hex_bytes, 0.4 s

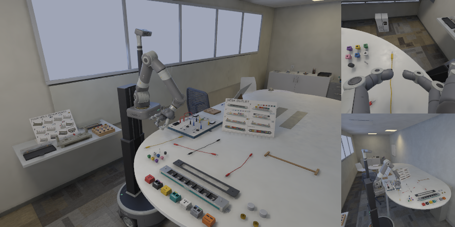R -112 662 1474, -63 71 -31, -47 -3 88, 20, tips 0 -23 158, 30 125 157, 0 20 160, -30 123 158. Base. Camera 798, -1 35 94, 100 2 0

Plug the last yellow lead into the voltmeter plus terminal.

7F6717BE17F48E2675DD5800800800800800800800800800800800800800800800
